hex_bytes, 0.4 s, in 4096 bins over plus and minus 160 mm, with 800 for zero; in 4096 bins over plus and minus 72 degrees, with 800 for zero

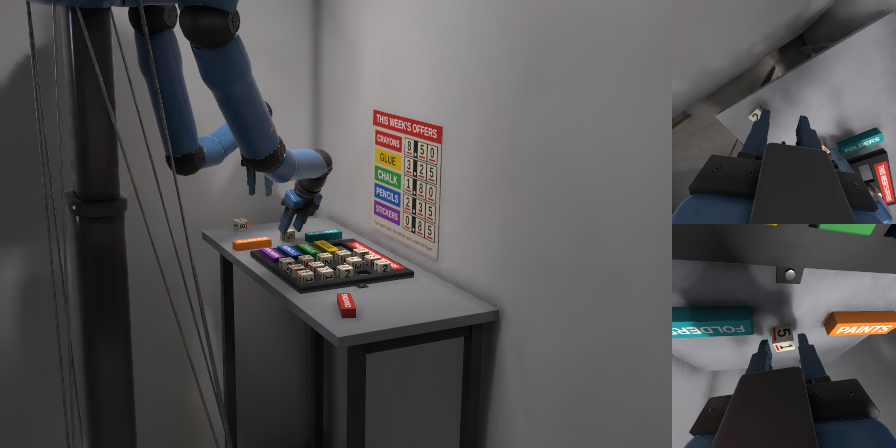R -120 622 2379, -34 86 39, -76 0 -65, 39. L -213 556 2531, 1 100 0, 97 -1 -26, 39. Base. Camera 663, 0 25 97, 100 -1 0

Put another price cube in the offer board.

8657FF8BD800800800958800800800800800800958800800800
